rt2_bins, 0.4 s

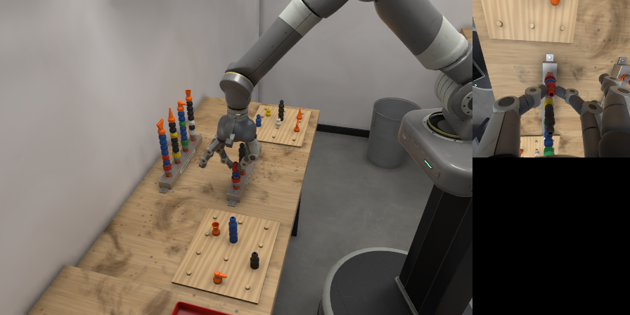R 615 -158 122, 5 -2 -100, 91 -40 5, 11, tips 0 -19 175, 30 97 176, 0 16 177, -30 95 177. Base. Camera 708 776 840, -8 -80 -60, -99 12 -2

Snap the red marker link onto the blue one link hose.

0 128 128 125 128 128 128 255 128 125 130 128 135 124 128 132 129 128 137 123 128 128 128
